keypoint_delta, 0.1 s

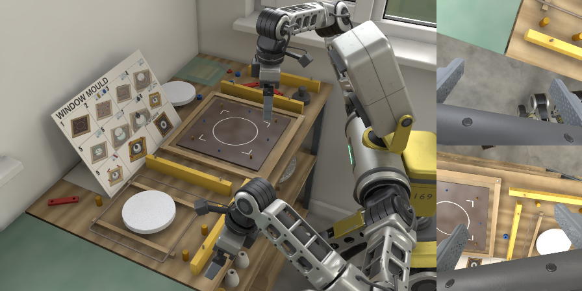R 115 658 958, 0 100 0, -10 0 -99, 110. L -10 811 608, -32 94 12, 36 0 93, 110. Base. Camera 1773, -1 64 77, 100 2 0

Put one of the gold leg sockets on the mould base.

R500500499500500501500500501 L500500499500500501500500501 B500500481
